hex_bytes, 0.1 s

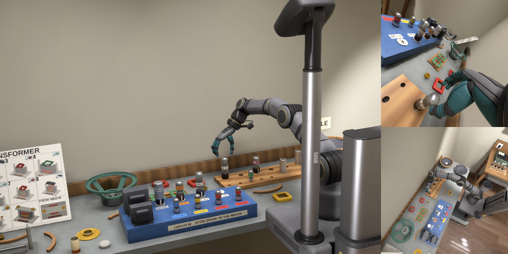R 110 654 1837, 0 100 0, -96 0 -29, 52, tips 13 7 105, 18 72 105, 4 72 105. Base. Camera 793, -2 28 96, 100 5 0

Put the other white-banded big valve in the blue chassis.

8067F988A80080080077D80080D8008007F08008057EF800800800800
